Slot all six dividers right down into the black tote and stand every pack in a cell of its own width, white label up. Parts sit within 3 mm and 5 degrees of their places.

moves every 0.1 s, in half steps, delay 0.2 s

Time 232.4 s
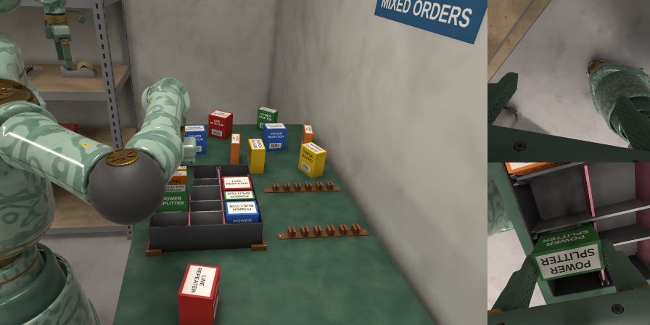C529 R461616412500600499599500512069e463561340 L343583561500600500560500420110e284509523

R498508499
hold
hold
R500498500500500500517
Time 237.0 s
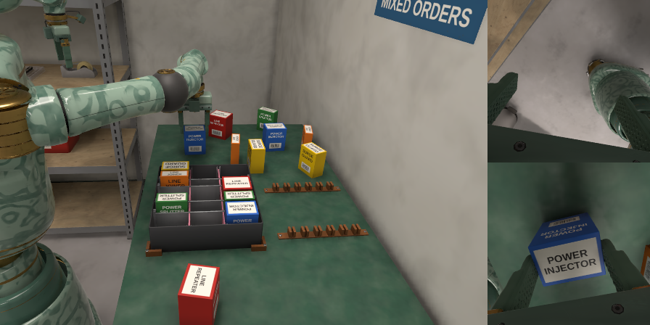C529 R462620510500600500599500517069e457561438 L343583561500600499560500420110e284509523

R498406477
R499396452e530442452
R501408421e545452427
R502434395
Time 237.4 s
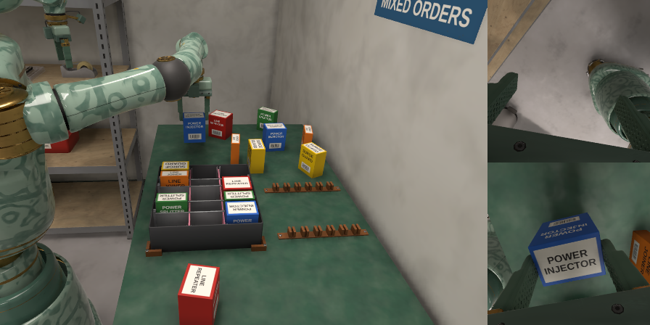C529 R462603505500600500599500517069e461551433 L342583561500600499560499420110e284509523

R502462380498502501500
R500480371498504501500
R501492369
R501498368
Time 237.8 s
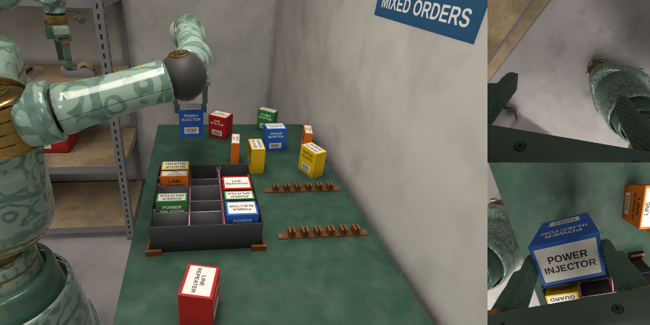C529 R463593481500600500599500516069e472546410 L343583561500600499560499420110e284509523

R499500367498502501500
R499500369
R499500369498502501500
R499500367
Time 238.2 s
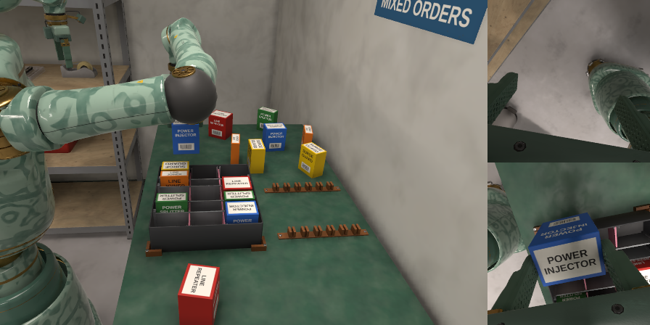C529 R463593454500600500599500515069e476547383 L343583561500600499560499420110e284509523

R501498368500502500500
R501500368500504500500
R499502367
R498504379498502501500
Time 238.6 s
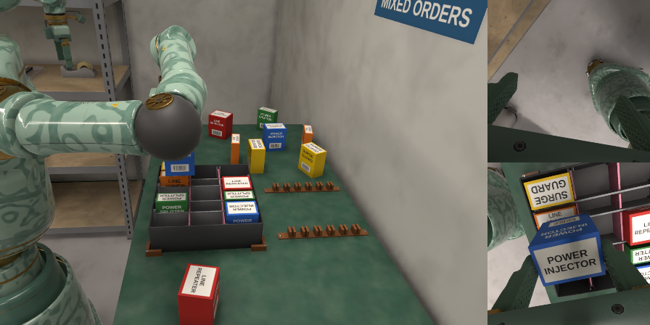C529 R463593426500600501599500513069e470550354 L343583561500600499560499420110e284509523

R498506394
R499508421
R499510450
R499510473
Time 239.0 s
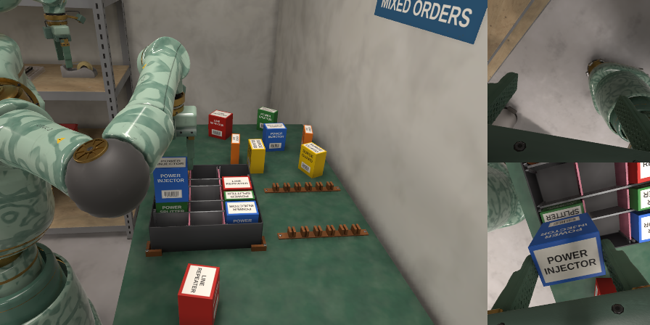C529 R463594404500600501599500512069e457555333 L342583561500600499560499420110e284509523

R499510489
R499506498
R500502500
hold
